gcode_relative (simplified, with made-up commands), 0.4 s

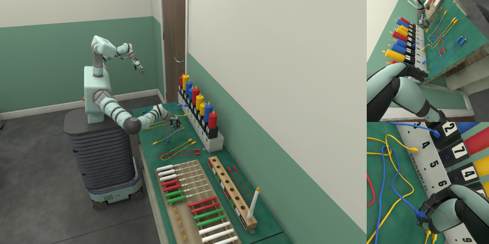R 504 -311 75, 12 -20 -97, 96 27 6, 7, tips 12 29 104, 20 47 105, 5 49 104. L 378 331 239, 18 8 -98, -43 90 0, 81, tips 13 10 103, 18 -89 104, 3 -90 105. Base. Camera 144 -1525 1076, 26 76 -60, 95 -32 0

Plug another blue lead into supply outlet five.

T1 G91 G1 X15.3 Y19.4 Z4.3 A-0.5 B0.7 C15.0 S0.0
T1 M100 (thumb) -0.2 -2.9 1.4
T1 M100 (index) -0.3 1.6 0.2
T1 M100 (middle) 0.3 0.8 1.8
